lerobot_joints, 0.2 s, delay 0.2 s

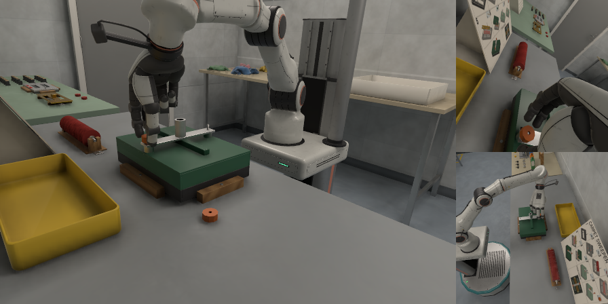R joints -19 45 47 -85 140 68, 694 96 938, 0 0 -100, -29 -96 0, 43, tips 21 34 177, 34 99 178, 9 98 178, -14 57 94, -30 55 85. Torso joints 362. Camera 1016 686 1145, -65 -67 -35, -73 68 4
{"j1.pos": -19.4, "j2.pos": 44.8, "j3.pos": 47.1, "j4.pos": -85.0, "j5.pos": 140.2, "j6.pos": 67.6, "grip.pos": 31, "thumb_x.pos": 21.3, "thumb_y.pos": 34.3, "thumb_z.pos": 176.5, "index_x.pos": 34.1, "index_y.pos": 98.5, "index_z.pos": 177.8, "middle_x.pos": 9.3, "middle_y.pos": 98.1, "middle_z.pos": 177.9, "ring_x.pos": -13.7, "ring_y.pos": 57.2, "ring_z.pos": 94.1, "little_x.pos": -30.1, "little_y.pos": 55.3, "little_z.pos": 84.6, "t1.pos": 361.5}

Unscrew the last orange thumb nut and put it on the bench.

{"j1.pos": -19.4, "j2.pos": 45.0, "j3.pos": 47.0, "j4.pos": -85.3, "j5.pos": 140.6, "j6.pos": 67.0, "grip.pos": 26, "thumb_x.pos": 21.3, "thumb_y.pos": 38.8, "thumb_z.pos": 176.5, "index_x.pos": 34.1, "index_y.pos": 95.0, "index_z.pos": 177.8, "middle_x.pos": 9.3, "middle_y.pos": 93.6, "middle_z.pos": 177.9, "ring_x.pos": -13.8, "ring_y.pos": 57.2, "ring_z.pos": 94.1, "little_x.pos": -29.8, "little_y.pos": 55.3, "little_z.pos": 84.6, "t1.pos": 361.5}
